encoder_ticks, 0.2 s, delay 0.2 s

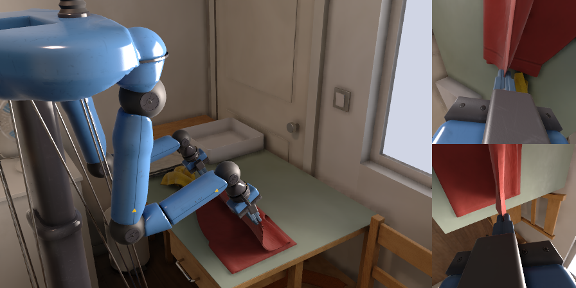R joints 14 -18 129 2 -83 -95, 411 -289 168, 47 -8 -88, 87 -13 47, 3. L joints -10 3 98 0 -72 -94, 551 132 104, 47 -8 -88, -85 22 -47, 3. Torso joints 777. Base. Camera -427 -1080 949, 59 69 -41, 75 -66 -2
2205,1844,3518,2070,1103,966,3,1934,2078,3159,2048,1227,979,3,777,0,0,2048

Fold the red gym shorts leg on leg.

2212,1749,3499,2077,1253,948,5,1931,2038,3163,2044,1300,975,2,777,0,0,2048
